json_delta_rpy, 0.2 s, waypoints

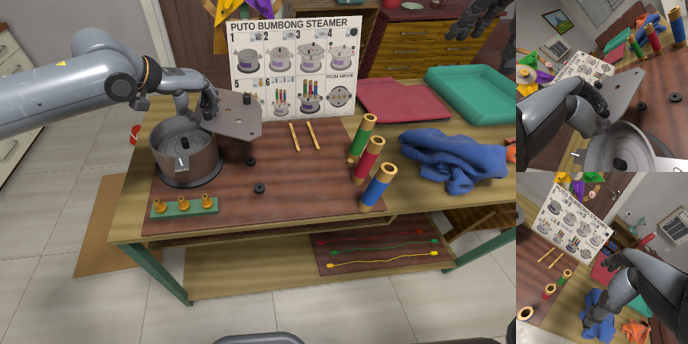R 495 -382 1162, 0 0 -100, 100 0 0, 96, tips 17 -13 122, 29 106 124, 6 107 125, -18 107 121. L 594 93 981, 15 -16 -98, -54 82 -22, 22, tips 16 -28 123, 25 -67 125, 6 -67 125, -14 -61 121. Camera 127 -5 1326, 64 -4 -77, -6 -100 0

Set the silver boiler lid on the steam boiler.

{"right": {"position": {"x": -0.6, "y": -0.1, "z": 0.2}, "rotation": {"roll": -0.1, "pitch": 0.0, "yaw": 0.0}}, "left": {"position": {"x": -6.8, "y": 81.2, "z": 12.2}, "rotation": {"roll": -0.1, "pitch": -0.2, "yaw": -16.4}, "grip": 0.08, "thumb": {"thumb_x": 6.2, "thumb_y": -27.9, "thumb_z": -11.0}, "index": {"index_x": -1.4, "index_y": 16.5, "index_z": -5.6}, "middle": {"middle_x": 0.0, "middle_y": 8.0, "middle_z": -3.1}, "ring": {"ring_x": -0.3, "ring_y": -0.4, "ring_z": 0.0}}}
